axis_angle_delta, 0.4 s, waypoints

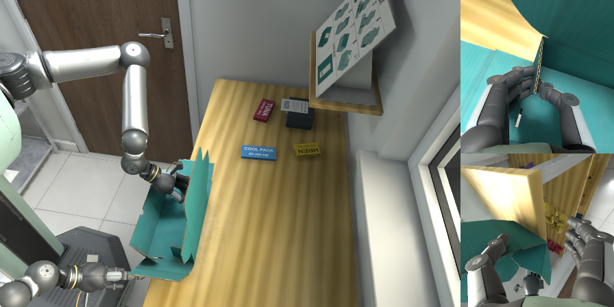R 521 -94 848, 62 43 -66, -72 -1 -69, 96, tips 0 -58 144, 23 56 147, 0 56 147, -23 56 147. L 592 222 842, 71 12 -70, 33 -93 17, 0, tips 0 1 142, 23 -11 144, 0 -14 145, -23 -18 146. Base. Camera 888 -352 1810, -17 63 -76, 96 27 1

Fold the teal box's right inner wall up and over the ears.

right position: -0.5 4.0 2.4; rotation: 0.06 0.63 -0.78 7.9; gripper: 7.3; thumb: 0.0 1.2 0.1; index: 0.0 -1.2 0.0; middle: 0.0 -1.2 0.0; ring: 0.0 -1.2 0.0
left position: 0.5 -0.1 0.4; rotation: -0.13 0.99 -0.03 6.8; thumb: 0.0 -1.7 -1.0; index: 0.0 1.1 -0.3; middle: 0.0 1.0 -0.3; ring: 0.0 0.9 -0.3
